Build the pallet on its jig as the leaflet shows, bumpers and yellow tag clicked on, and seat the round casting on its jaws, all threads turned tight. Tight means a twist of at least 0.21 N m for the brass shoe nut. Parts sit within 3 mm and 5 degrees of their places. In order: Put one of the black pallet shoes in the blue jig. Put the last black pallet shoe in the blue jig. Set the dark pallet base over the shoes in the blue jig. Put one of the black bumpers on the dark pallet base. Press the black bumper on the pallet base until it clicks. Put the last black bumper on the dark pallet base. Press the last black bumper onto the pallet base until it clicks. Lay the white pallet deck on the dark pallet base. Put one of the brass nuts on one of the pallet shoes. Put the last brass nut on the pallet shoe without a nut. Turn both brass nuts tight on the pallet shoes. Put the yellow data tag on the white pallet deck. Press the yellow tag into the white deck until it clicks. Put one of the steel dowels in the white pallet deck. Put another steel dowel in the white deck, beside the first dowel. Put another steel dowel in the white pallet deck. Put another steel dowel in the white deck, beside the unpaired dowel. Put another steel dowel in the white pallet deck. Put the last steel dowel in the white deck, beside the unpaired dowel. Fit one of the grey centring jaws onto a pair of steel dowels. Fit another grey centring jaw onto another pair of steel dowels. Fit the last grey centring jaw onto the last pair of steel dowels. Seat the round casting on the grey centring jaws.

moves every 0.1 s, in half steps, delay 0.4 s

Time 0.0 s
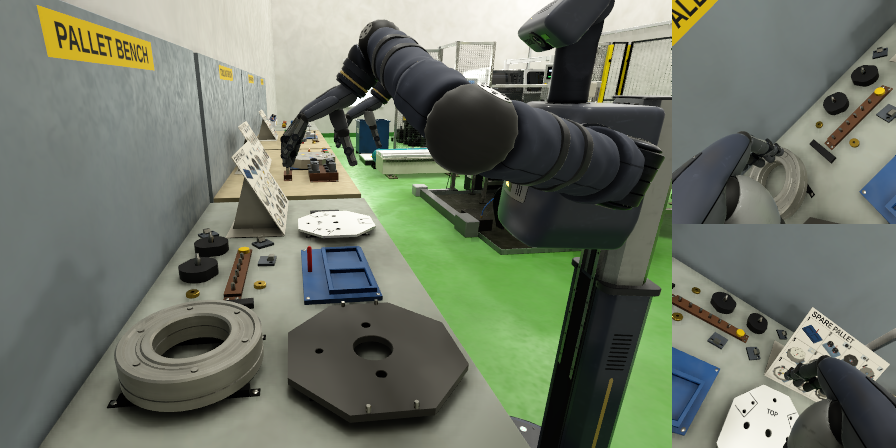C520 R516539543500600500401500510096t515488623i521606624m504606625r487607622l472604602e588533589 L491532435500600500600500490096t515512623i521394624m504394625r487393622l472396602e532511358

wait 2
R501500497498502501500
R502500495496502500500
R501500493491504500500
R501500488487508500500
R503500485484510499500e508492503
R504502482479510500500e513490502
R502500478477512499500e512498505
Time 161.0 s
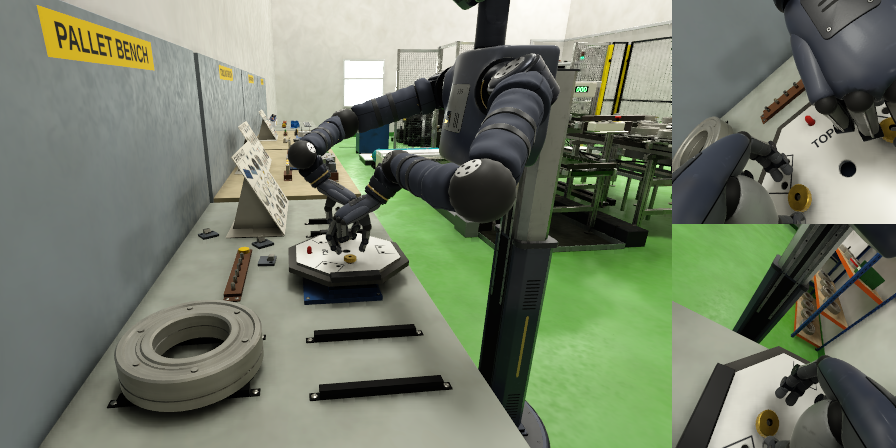C520 R503590505500600500599500485041t515519624i524575626m506575625r490540566l478539560e507528576 L507590470500600500600500506041t515481625i523426626m507425626r490460566l479461559e551537393

R497508499 L500504500
R497514499 L501510502
R497518499e499498494 L503518501
R500522500e499500494 L503522501
R500518500e502508495 L500520500
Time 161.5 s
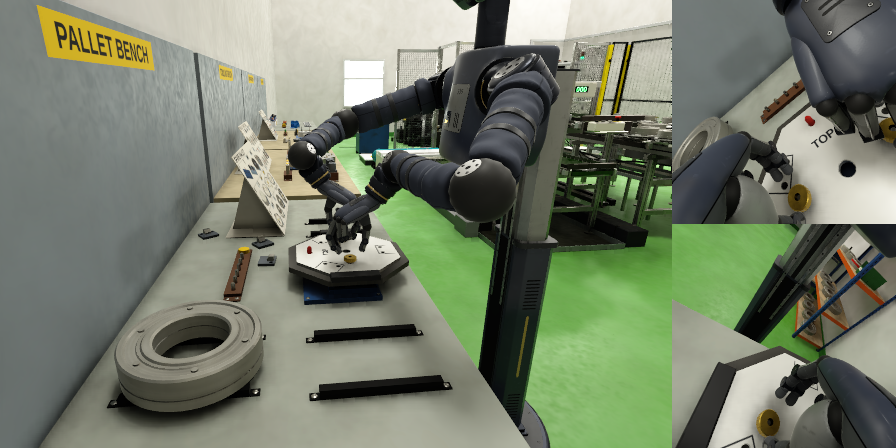C520 R503590505500600500599500485041t515519624i524575626m506575625r490540566l478539560e507528576 L507590470500600500600500506041t515481625i523426626m507425626r490460566l479461559e551537393

R500514500 L500514500
hold
hold
Rt500504500i500495500m500496500 Lt500495500i500506500m500505500
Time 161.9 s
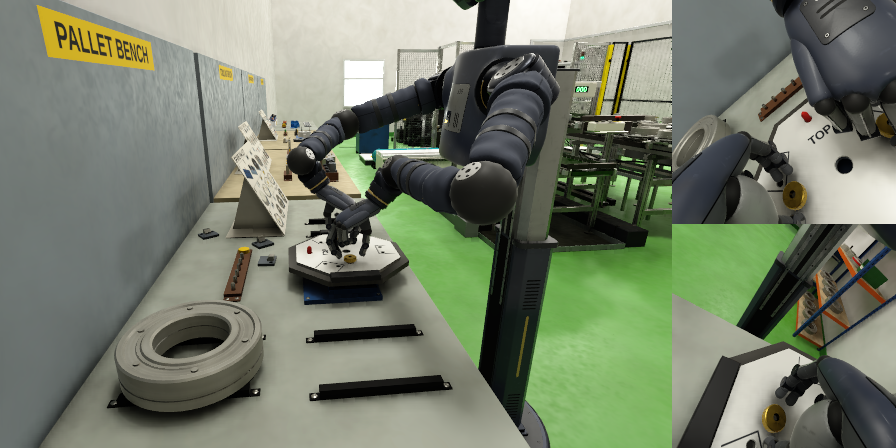C520 R503594505500600500599500485041t515519624i524575626m506575625r490540566l478539560e507528575 L507594470500600500600500506041t515481625i523426626m507425626r490460566l479461559e552538393

Rt500512500i500487500m500488500 Lt500487500i500513500m500513500
R500500500t500512500i500487500 Lt500496499i500502499m500502499
Rt500510500i500494500m500495500 Lt500491498i500504499m500505498r500500499l500500499
Rt500499500i500497499 Lt501487496i499506498m499506497r500500497l500500497
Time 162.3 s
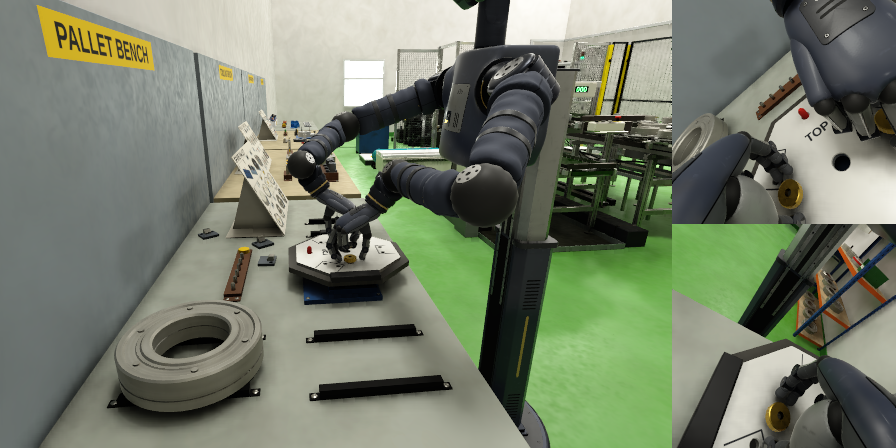C520 R503596505500600500599500485041t515519624i524575626m506575625r490540566l478539560e507530574 L507596470500600500600500506041t515481625i523426626m507425626r490460566l479461559e552539393

Rt501506498i499494498m500496498r500500499l501500499 Lt501483496i499509498m499509498l501500497
Rt501512496i499491497m500493497r500500497l501500497 Lr500500497
Rt501516495i498490497m500492497 Lr500500497l501499498
R500500500501506502500t501515496r500500497l501500497 L498500501498506501500l501499498
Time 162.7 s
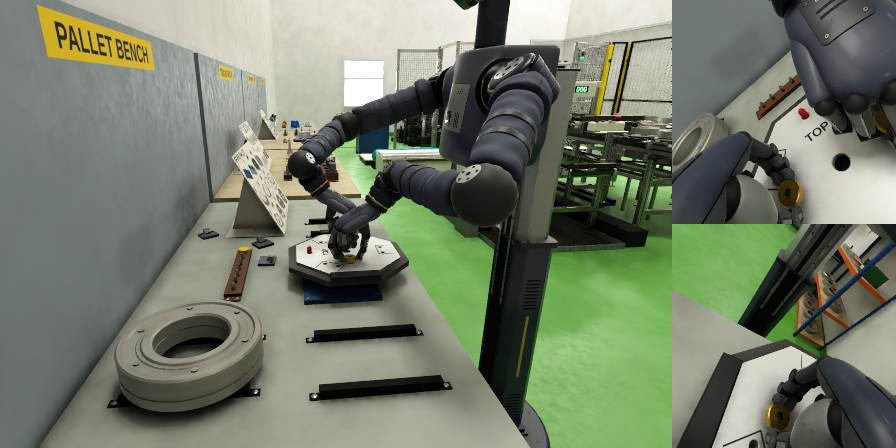C520 R503596505500600500599500485024t515527625i524566626m506566626r490540566l478539560e507530574 L507595470500600500600500506027t515474624i524432625m507432625r490460565l479461559e552539393

R500500500501542502500r500500497l501501497 L498500501498544501500m500507497r500500497l500500498
R500500500500580500500 L500500500500584500500r500500497l500500498e527434452
R498500501497594499500r500500497l500500498 L500500500502598499500
R498500501497592499500r500500497l500500498e523504583 L500502500502596499500r500499498l500499498
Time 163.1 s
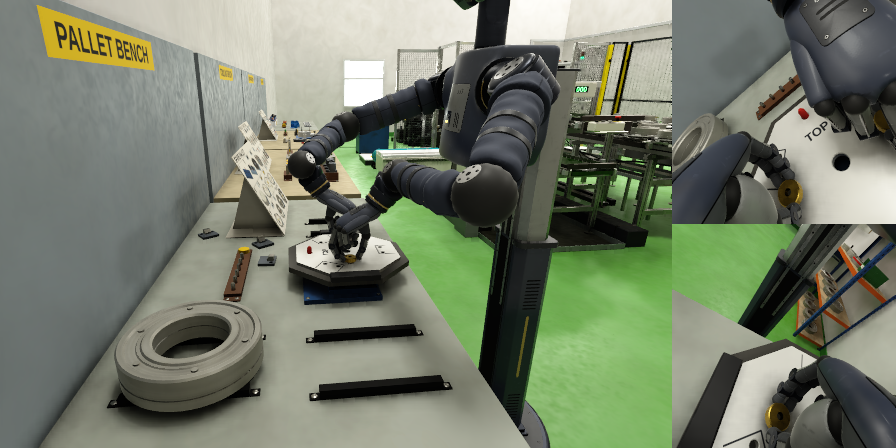C520 R503596505500600500599500485022t515528624i524565626m506566625r490540564l479539557e507530574 L507595470500600500600500506023t515472624i523434625m506434625r490460562l479460556e552539393

R498500501500580500500 L500500500502584499500
R500500500500568500500 L500500500502570499500
R500500500498560501500t502514496r500501498l500501499 L500500500502562499500r499499499l500499499e469450505
R500500500498558501500 L500500500500560500500
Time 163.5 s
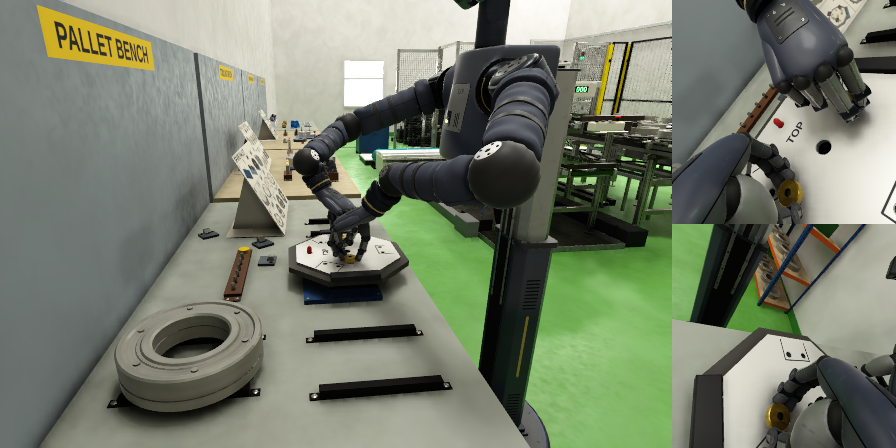C520 R503596505500600500580501440022t515528624i524565626m506566625r490540561l479540554e510532587 L507596470500600499590499456023t516472624i523434625m506434625r490460559l479460553e556528386

R500498500500558500500e523516531 L498500501500560500500
R499500498499558498500t502515496r500501499l500501499e535542527 L498500501500558500500t500485496r500499499
R499500498500558500500e542558521 L498500501500558500500e481512515
R500500500500566500500e551570512 L501500502500570500500e482536518
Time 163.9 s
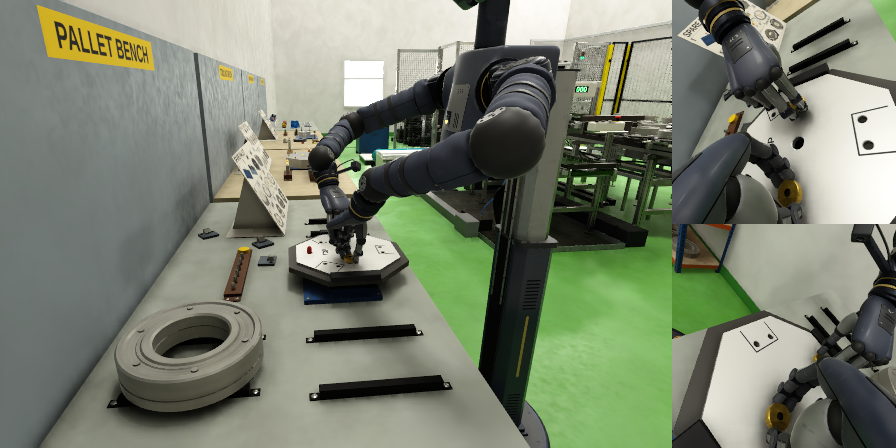C520 R503596505499600500537501407022t515528624i524565626m506565625r490540558l479540553e514531600 L507596470500600500552499415023t515472624i523434625m506434625r490459557l479459552e553516384

R498500501500580500500r499501499 L500500500502586499500
R498500501501592502500 L501500502502596499500
R498500501501600502500 L501500502500602500500
R498500501500604500500 L501500502499606498500e430510568
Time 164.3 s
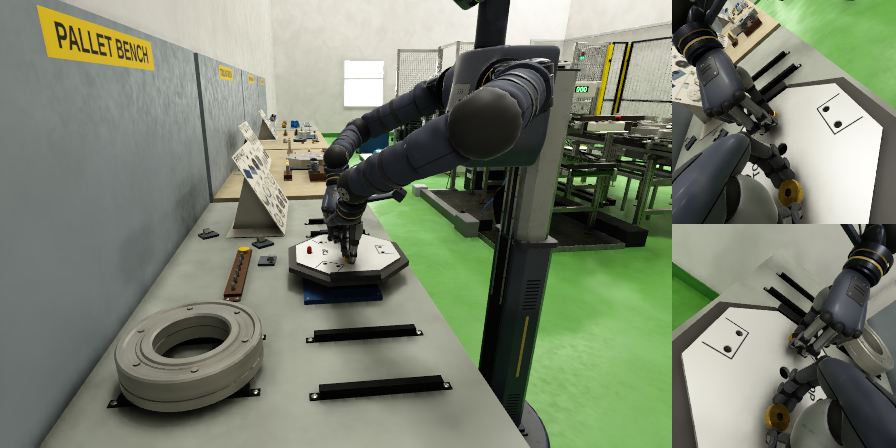C520 R503596505500600500494500400022t515527624i524565625m506565625r490541557l478541551e521539606 L507596470500600499511499401023t516472624i523435625m506435625r490458556l478458551e546513387

R497500499501604502500 L501500502497608499500
R497500499501604502500 L501500502497608499500e439498573
R498500501501604502500 L501500502497608499500t498485495m501505498r500499499
R500498500503584501500t501509498i500496499m500497499 L501498502497588499500t499492498i500504499m500503499r500499500
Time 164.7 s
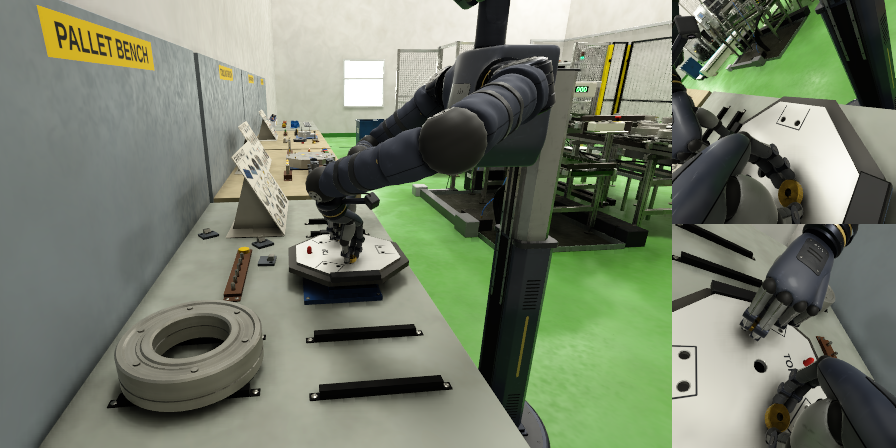C520 R503596505500600500433500425022t515527624i524565625m506565625r490542556l478541551e531553603 L507596470499600500444500417023t516472624i523434625m506434625r490458556l478458551e537519396

R500498500503542501500t500501500i500499500m500499500 L501498502499544498500t500499500i500501500m500501500r500501500
R500498500503512501500t500499500i500502500m500502500 L503498501499512498500t500501500i500499500m499499500r500501500
Rt501498500i500503500m500503500 Lt500503500i499497500m500498500
Rt501497500i500504500m500504500 L501500502t500503500i500496500m500496500
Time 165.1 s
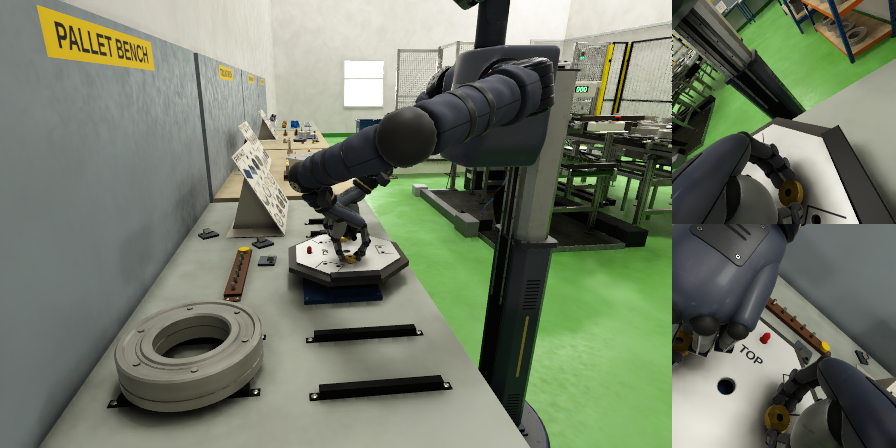C520 R503596505500600499400500495022t515526624i523564625m506564625r490542556l478541551e538568585 L506596470499600501401499483023t516472624i523434625m506434625r490458556l478458551e524519411

Rt501496500i500506500m500506500r500499502l500499502 Lt500503500i500496500m500496500
Ri500505500r500500504
Rt500499500r500499503l501498505 Lt499502500i500498500m500498500r500501502l501502502
Rr500499506l501499503 Lr500501506l501503503
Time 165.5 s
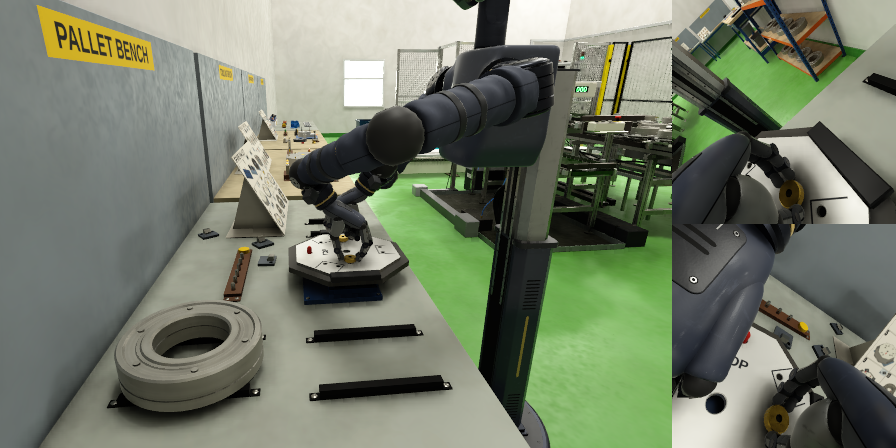C520 R503596505499600500401499514027t514524625i524566625m506566625r490542556l478541551e540570579 L507595470500600501400500503027t516475624i524433625m506433625r490458556l478458551e521519414

Lt499501500r500501505l500502506
R500500500500492500500r500500504l500500502 L500500500498494501500e501496497
R500502500500478500500r500500502 L500500500500478500500m501499500r500500505l500500503e505494488
R500502500500456500500r500500502l500500502 L499500498500454500500l501500502
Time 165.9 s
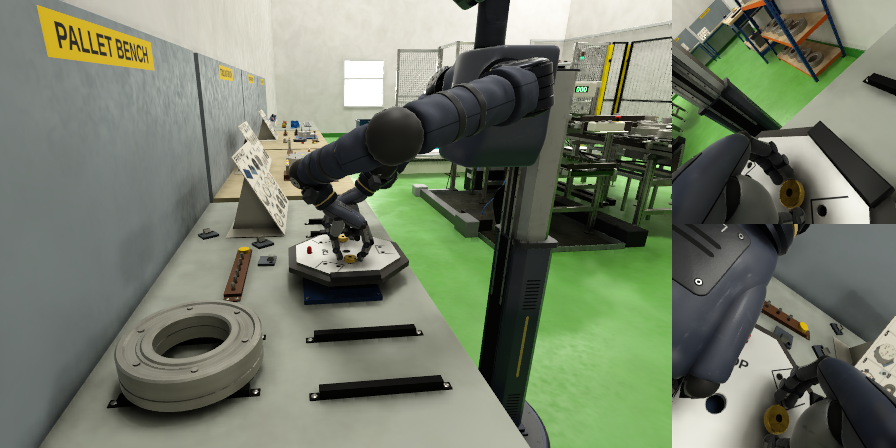C520 R503596505499600500401499514036t515521625i524572625m506572625r490541559l478540554e540570579 L507595470500600500400500503034t516477624i524429625m506429625r490459556l478459552e521519415

R503500501499428498500l500500502e481466576 L499500498500426500500
R503500501499408498500 L500500500500406500500l500500502
R503500501500402500500 L500500500501400502500l500500501e557500432
R500498500500402500500l501500501 L502500499501400502500
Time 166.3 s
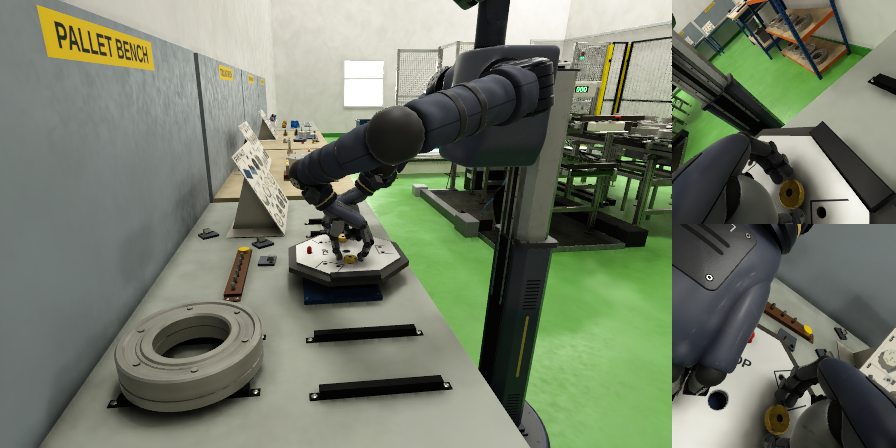C520 R503596505499600500400499506036t515521625i524572625m506572625r490540564l478539557e539569581 L507596470500600500400500495035t515478624i524428625m506428625r490460562l478461557e522519414

R500498500499400498500 L502500499503398501500
R500498500499404498500 L502500499503402501500e562488442
R500498500497412499500 L500500500503408501500
R498498501497418499500 L500500500501414502500
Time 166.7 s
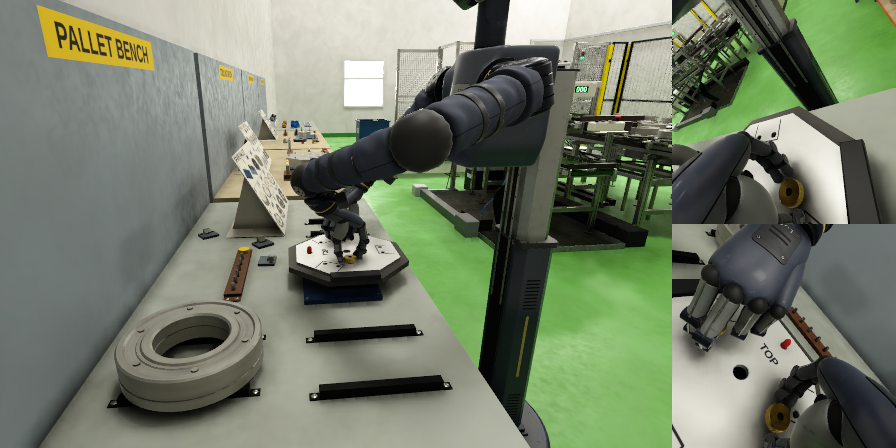C520 R503596505499600501416500446036t515521625i524572625m506572625r490540566l478539559e534560598 L506596470500600499424499436036t515478624i524428625m507428625r490460566l479461559e531519401

R498498501497426499500e460446492 L502500499500424500500
R500500500499432498500 L503498501501432502500
R500500500499436498500 L504500503503436501500e539524484
R500498500499434498500 L502500504502434499500e548556488
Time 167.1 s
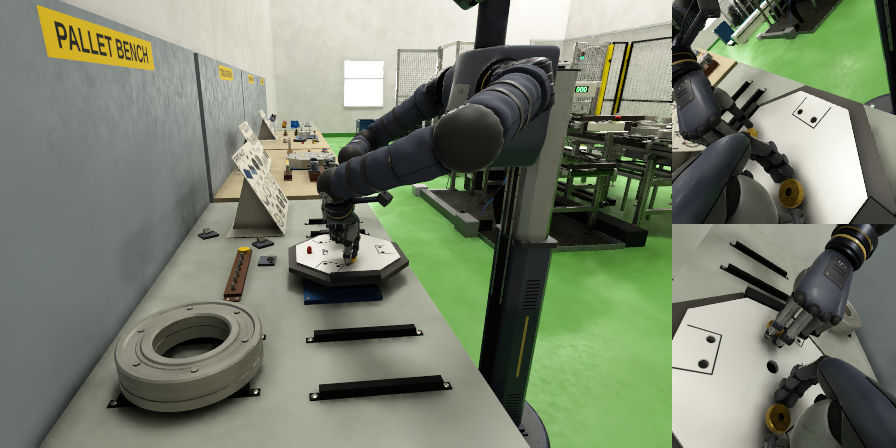C520 R503596505499600501472501404036t515521625i524572625m506572625r490540566l479539559e526545606 L506596470500600499487499401036t515478624i524428625m507428625r490460566l479461559e544517389

R499498498500432500500 L500500500500428500500e551568494
R499500498500428500500 L499500498498424501500e541566501
R500500500502422499500 L499500498498418501500
R498500501502414499500 L498500501501410502500
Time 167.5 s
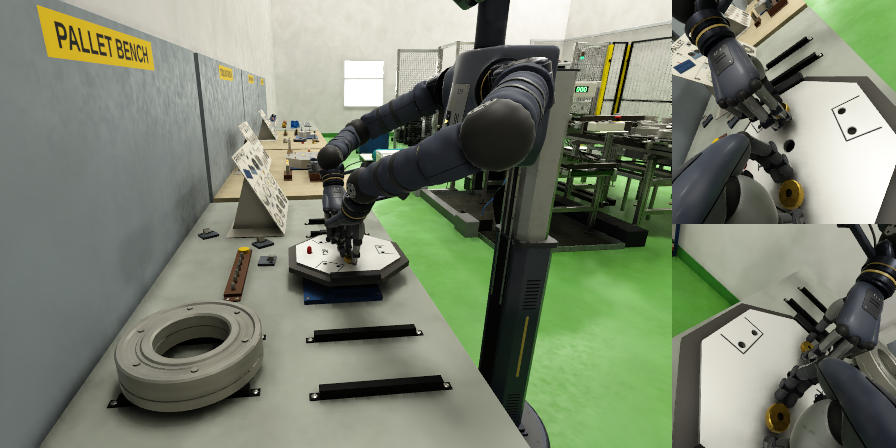C520 R503596505499600500525500403036t515521625i524572625m506572625r490540566l479539559e518537602 L507596470500600500540500408036t515478624i524428625m507428625r490460566l479461559e552517385

R500500500500408500500 L498500501501404502500
R500500500500408500500 L498500501498404501500
R500500500502440499500 L500500500498436501500
R500500500503478501500 L501500502498476501500
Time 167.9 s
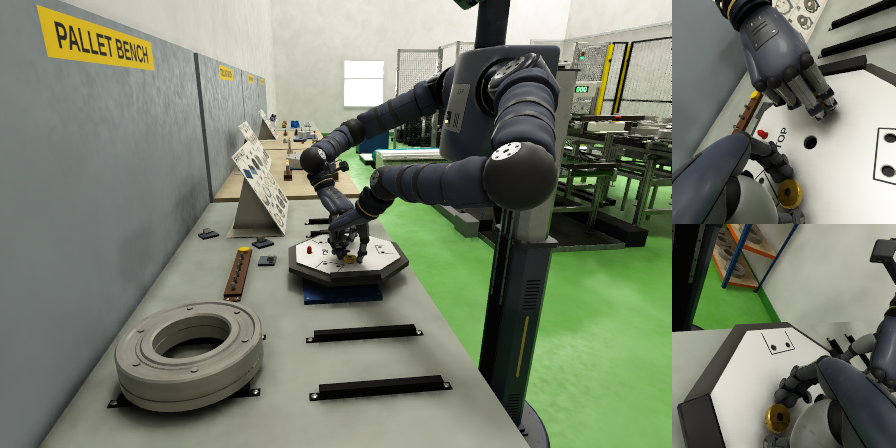C520 R503596505500600500572500431036t515521625i524572625m506572625r490540566l479539559e513536591 L507596470501600500583499444036t515478624i524428625m507428625r490460566l479461559e561531385

R499500503501496502500 L501500502
R501500502
hold
hold
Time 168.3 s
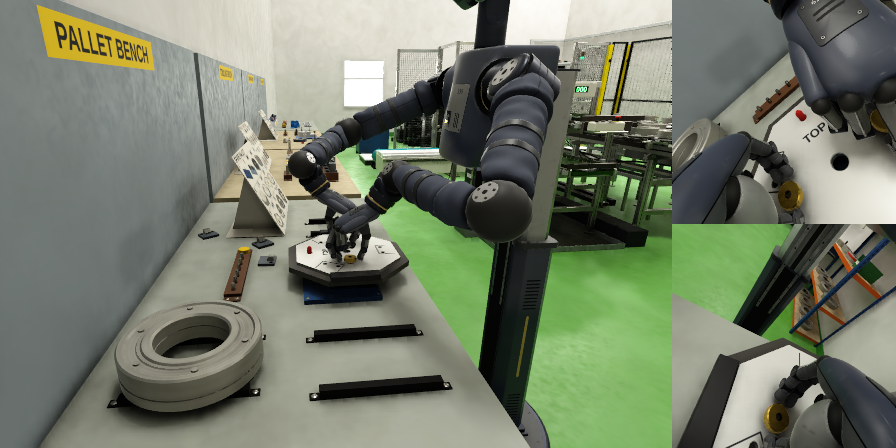C520 R503596505501600500599499484036t515521625i524572625m506572625r490540566l479539559e509534575 L506596470499600501600501504036t515478624i524428625m507428625r490460566l479461559e559545394

Rt500508500i500492500m500493500 Lt500492500i500507500m500507500
Rt500503500i500499500m500499500 Lt500498500i500501500m500501500
Rt500508498i499496499m500497499r500500499l500500499 Lt500493499i500503500m500503500r500500499l500500499
Rt500501500i500494500m500495500r500500501l500500501 Lt501489497i499504499m499503499r500500497l501500497
Rt500499500i500495500m500496500 Lt501484496i499507498m499506498
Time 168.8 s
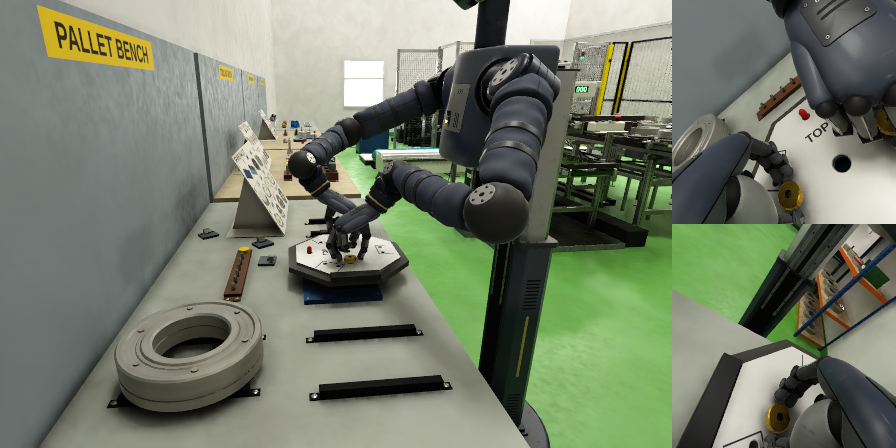C520 R503596505500600500599500486036t515521625i524572625m506572625r490540566l479539559e509534575 L506596470499600500600501506036t515478624i524428625m507428625r490460566l479461559e558546395

Ri500501500m500496500r500500501l500500501 Lr500500497l501499497
Rt501505499i499499499m500500499r500500499 Lt501485496i500506498m500505498r500500497l501500498
Rt501511498i499495499m500497499r500500497l500500497 Li500506499l500500498
Rt501512497m500496498l501500497 Lr500500497l500500498
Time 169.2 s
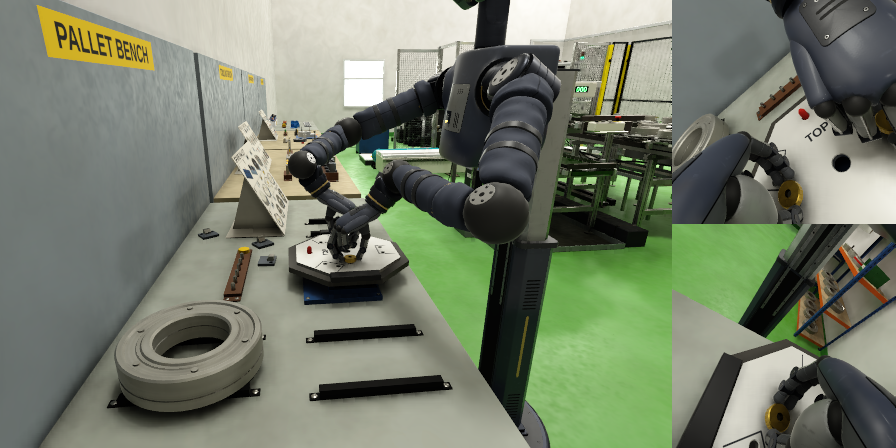C520 R503596505500600500599500486026t515526624i523567625m506568625r490540565l479539559e509534575 L507596470499600500600501506027t515474624i523432625m506432625r490460565l479461558e558546395

Ri500494499r500500497 Lm500505499l500500498
R500500500500520500500i499494498m500495498r500500497l501501497e500496518 L497498499500520500500i499505499r500499497l500499498
R500500500500560500500t501511498 L497500499499562498500
R500500500500588500500r500500497l500500498 L498500501500592500500e515422447
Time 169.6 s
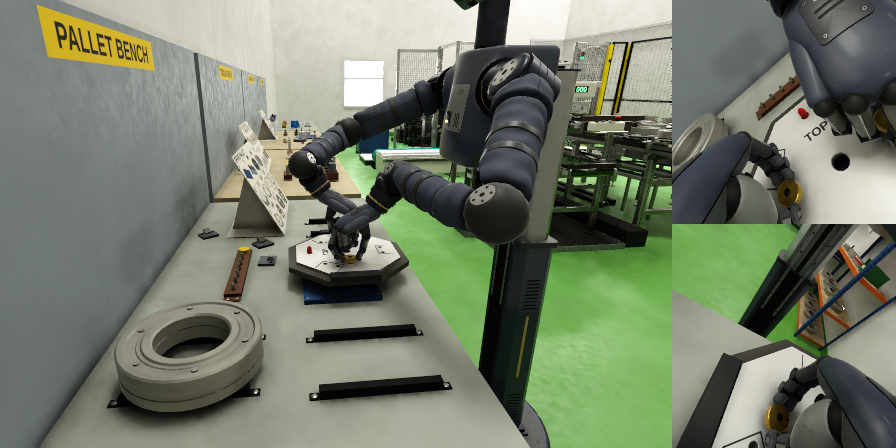C520 R503596505500600500599500486024t515526624i523566625m506566625r490540565l478539559e509534575 L507596470500600500600500506024t515472624i524434624m506433624r490460561l479461555e558546395

R498500501498594501500m499495499r500500497l500500498 L498500501500598500500r499499498l500499499
R498500501498588501500t501513497i499493499m499494499l500500498 L498500501502592499500
R498500501498578501500t502514496i499492498m499494498r500501497l500501498e525502566 L498498501502582499500e484442483
R500500500499570498500m500493498l500501498 L497498499503574501500
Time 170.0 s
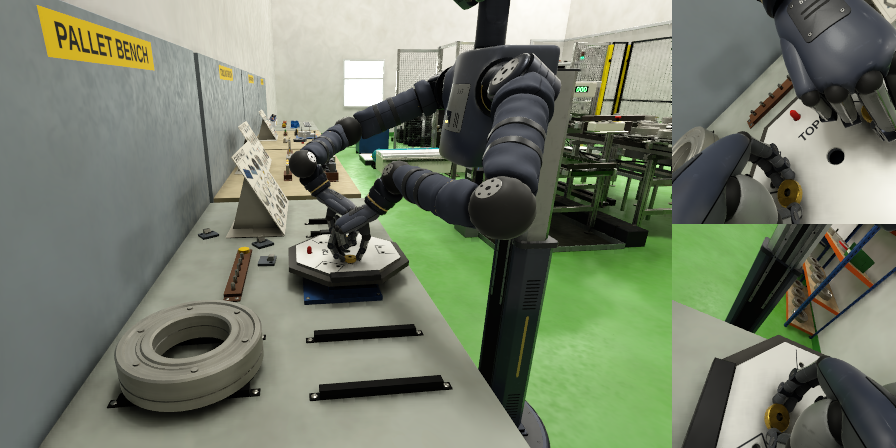C520 R503596505500600501594500465023t515527624i524565625m507565624r490540562l479540555e510534580 L507596470500600499599499485023t516472624i524434625m506434624r491459558l479460553e560541391

R500500500499568498500t502514496r500501498l500501498 L497500499503570501500r500498499l500499499
R500500500500566500500t501515496r500501499e525512539 L498498501500568500500
R500500500500566500500r500501499l500501499e536536531 L496498502500568500500
R500500500500568500500m500493497r500501499 L496500502502570499500
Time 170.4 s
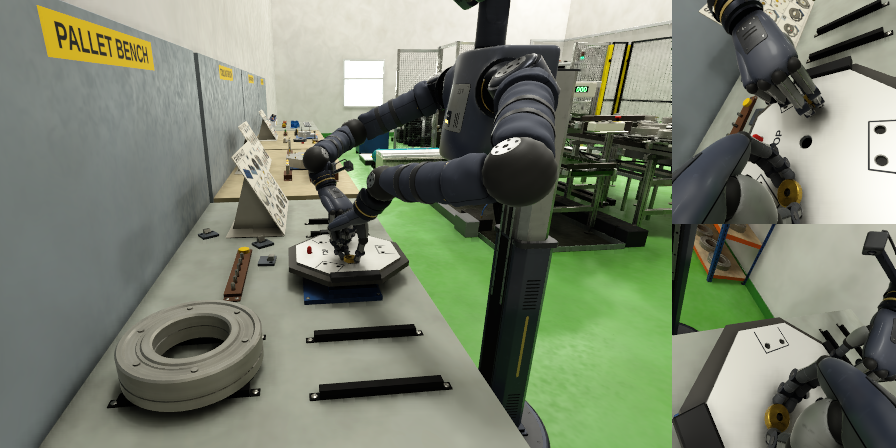C520 R503596505499600500553501415023t515527624i523565626m506565625r490540559l479540553e515537596 L507596470500600499567499425023t516472624i524434625m506434624r490458556l478459552e559527384

R501500502500576500500t502516496r499501499e539544514 L498498501502578499500
R500502500500584500500r499502499 L499498503500588500500
R500502500500592500500 L499498503500596500500
R500500500501598502500 L499498503499602498500e431506559
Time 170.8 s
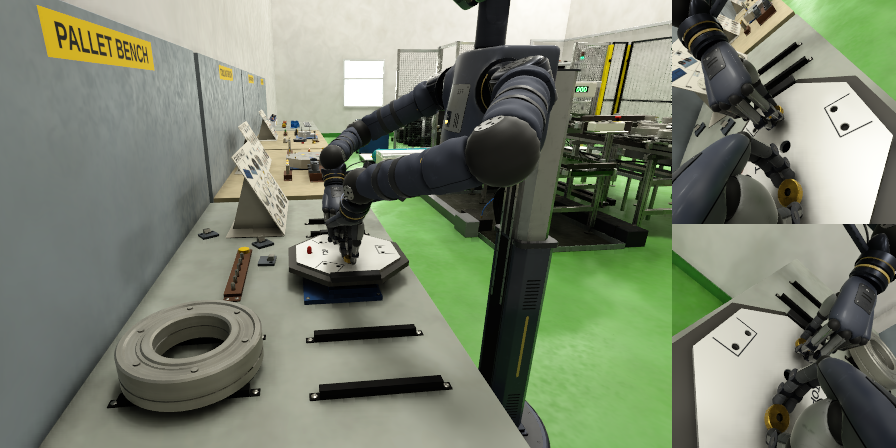C520 R503596505500600500504500400022t514527624i524564625m506565625r490541557l478541551e521540605 L507596470500600499521499402023t516472624i524434625m506434624r490457556l478458551e552521385

R500500500501602502500 L499498503499606498500t498487496i499507498
R500500500500604500500 L499498503497608499500
R500500500500604500500 L502498504498606501500e437498574
R500500500503604501500t503515496m499494498 L501498502498606501500i499506498e441484572
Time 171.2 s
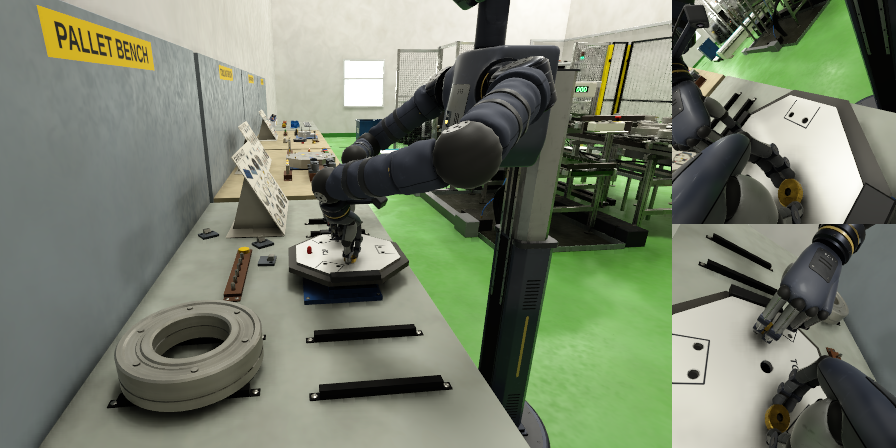C520 R503596505500600500445500416022t514527624i524564625m507565625r490543556l478542551e530551605 L506596470499600500457500410023t517471624i524434625m506434625r490457556l478458551e542524393

R500500500503578501500t502507498i500497499m500497499 L501498502497580499500t499494498i499503499m500502499
R502500499502536499500t500500499i500501500m500501500 L501498502497536499500t501500500i500499500m500499500
Rt500499500i500502500m500502500 Lt500501500i500498500m500498500
Rt500498500i500503500m500503500 Lt500503500i500497500m500497500
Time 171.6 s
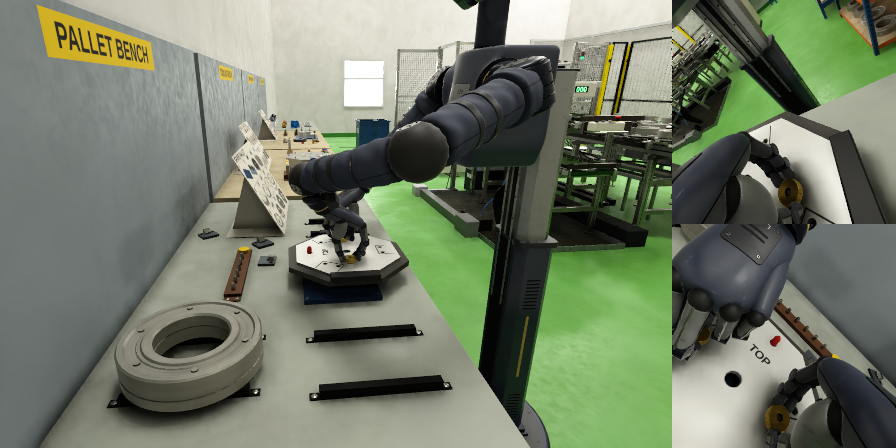C520 R503596505500600499402500479022t514527624i524564625m507565625r490543556l478542551e538566590 L506596470499600501405499467023t516472624i524434625m506434625r490457556l478458551e528524407

Rt500497500i500504500m500504500 Lt500504500i500496500m500496500
Rt501496500i500506500m500505500r500498502l500499502 Lt500503500i500497500m500497500
R501500502t501497500r500499504l500499503 Lt500503500r500502502l500501502
Rr500498507l501498506 Lt499502500i500499500m500499500r500501504l500501503
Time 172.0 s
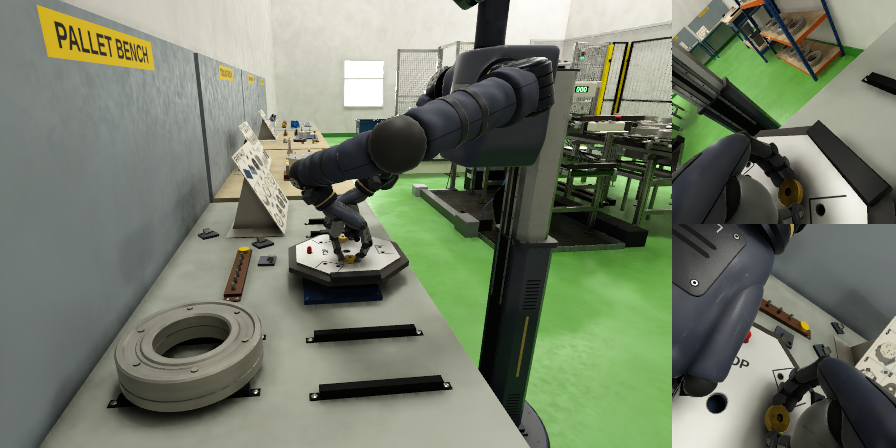C520 R503596505500600499401500514026t514525624i524565625m506566625r490543556l478542551e541570579 L506596470499600500400499503026t517473624i524432625m506432625r490457556l478458551e523522414

Rm500501500l501499503 Lr500502507l501502506
Rr500500504l501498503 Ll501501503
R500500500500490500500r500500502l501499503 L500500500500490500500r500500504
R500502500500474500500r500500502 L500500500500476500500r500500502l500500502e507498487
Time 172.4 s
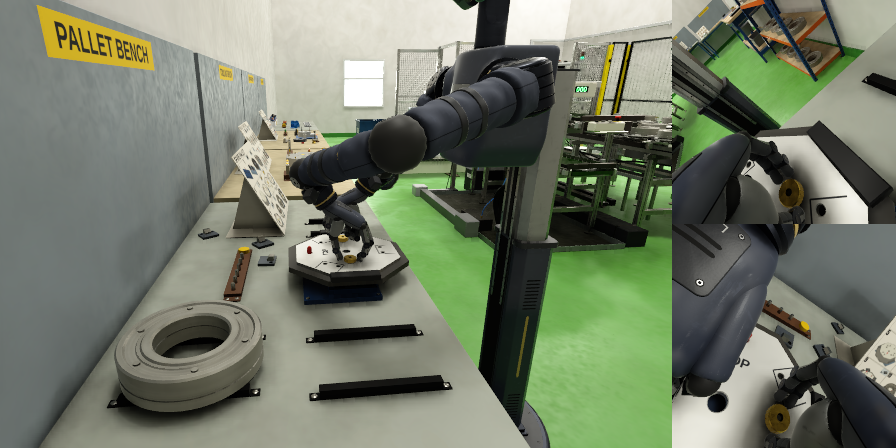C520 R503596505500600500401500514035t514521624i524571625m506571625r490542558l478541552e541570579 L506596470499600500400499503033t516477624i524429625m506429625r490457556l478458551e522522414

R500502500501448502500e483476554 L500500500500450500500r500500502
R500500500500422500500r500500501l500500501 L500500500500420500500r500500502
R500498500500408500500t500501500r500499501 L502500499502404499500r500500502l500500502e551504435
R500498500500402500500 L502500499503400501500r500501501
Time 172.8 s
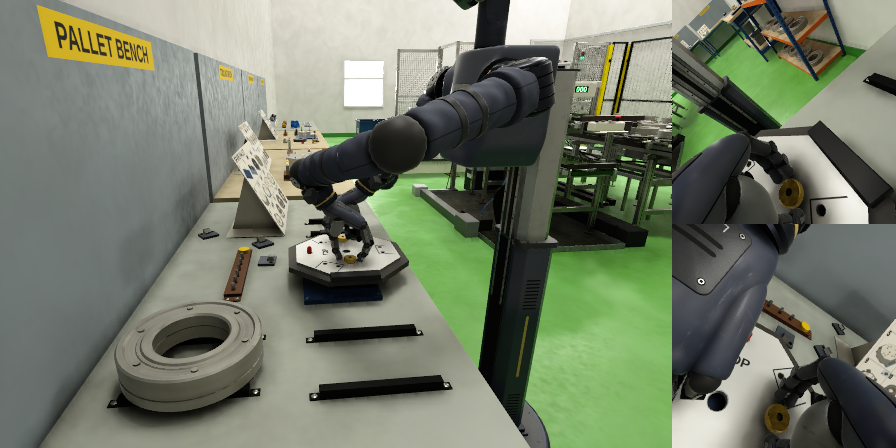C520 R503596505500600500401500511036t515521624i524572625m506572625r490541563l479539557e540570580 L506596470499600500400499500035t516478624i524428625m506428625r490459563l478460556e523522414

R501498502499400498500r500499501e466430572 L500500500501398502500r500501501
R501498502499402498500 L500500500502398499500l501501501
R500498500497404499500 L500498500503400501500e565486443
R500498500497408499500 L501498497501404502500
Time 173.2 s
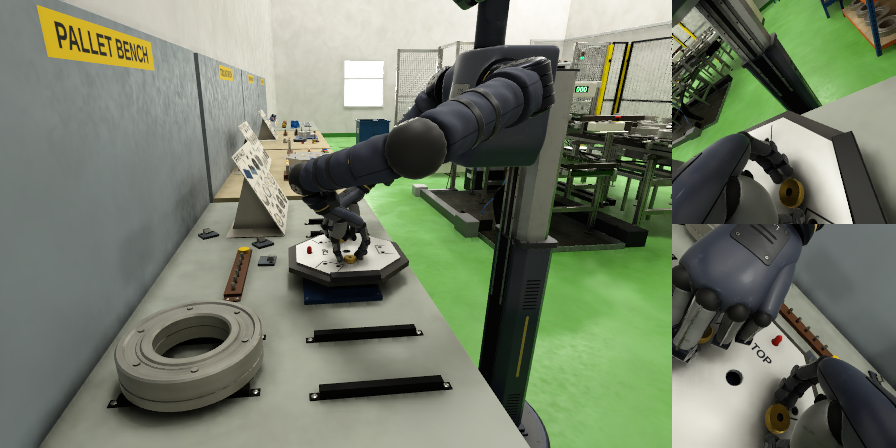C520 R503596505500600501409500459036t515521624i524572625m506572625r490541565l479539559e536563594 L506596470500600499414500448035t516478624i524428625m506428625r490459565l478460558e530523404

R498498501497414499500 L501498497501412502500
R497498499499424498500e460452485 L503500501501422502500
R497498499499430498500 L502500504501428502500e541510479
R497500499499430498500 L502500504503430501500e547540487
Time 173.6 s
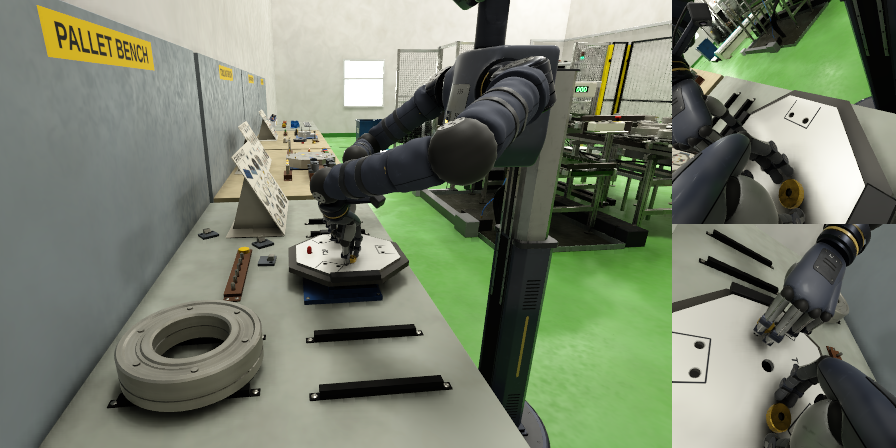C520 R503596505500600501461501408035t515522624i524572625m506572625r490540566l479539559e527548606 L506596470500600499474499403035t516478624i524428625m506428625r490460566l479461559e544522391

R500500500499430498500 L501500502502428499500e551560494
R500498500500428500500 L500498500500424500500e547566503
R500500500500420500500 L499500498498416501500
R500500500500412500500 L499500498499408503500
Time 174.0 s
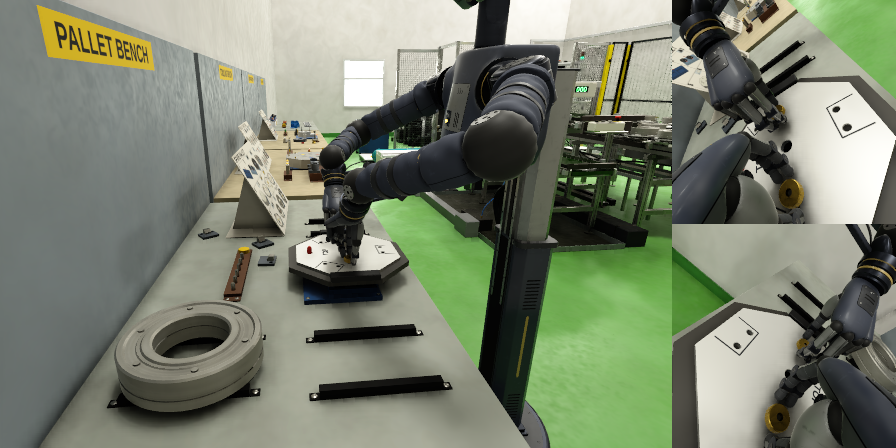C520 R503596505499600500519501402035t515522624i524572625m506572625r490540566l479539559e519538603 L506596470500600499535499406035t516478624i524428625m506428625r490460566l479461560e553520385

R499500498500406500500 L498500501499402503500
R500500500501404502500 L498500501500400500500
R498498501501432502500e483482437 L500500500500428500500
R498500501502472499500 L501500502498470501500
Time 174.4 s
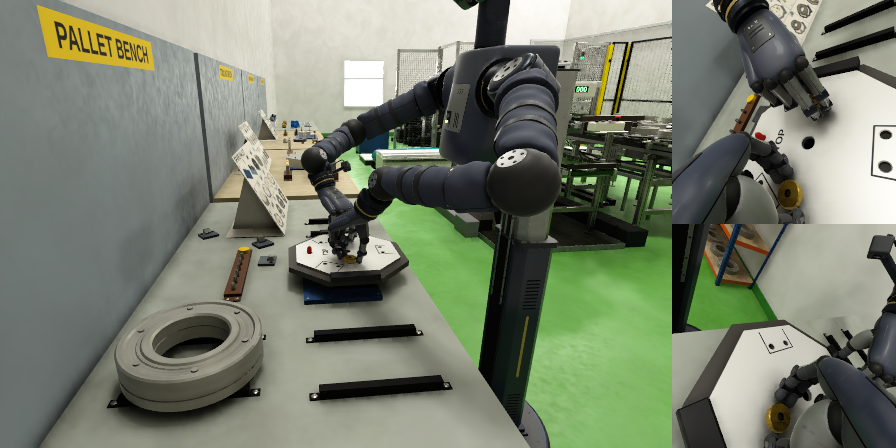C520 R503596505500600500569500428035t515522624i524572625m506572625r490540566l479539559e514537592 L507596470501600500581499441035t516478624i524428625m506428625r490460566l479461560e562534385

L501500502
Rt500501500i500498500m500499500 Lt499499500m500501500
R502500499501500502500t500509500i500490500m500490500 Lt499491500i500509500m500509500
R502500499t501503500i500499500m500499500 Lt500498500i500501500m500501500
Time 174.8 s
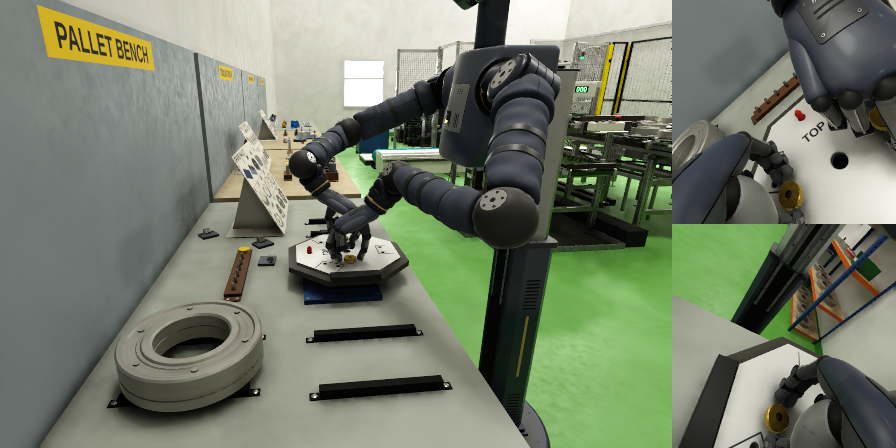C520 R503596505500600499599500483035t515522624i524572625m506572625r490540566l479539559e509534576 L506596470500600501600500503035t516478624i524428625m506428625r490460566l479461560e562548395

R500500500t501500500i500499500m500499500 Lt501493499i499503500m500503500r500500498l500500498
Rt500501500i500499500m500499500 Lt501489497i499502499m500502498r500500497
Rt500507499i499494499m500494499r500500499l500500499 Lt501486496i499505498m500505498r500500497l501500497
Rt501514497i499491498m500492498r500500497l501500497 Lt501485496i500506498m500506498r500500497
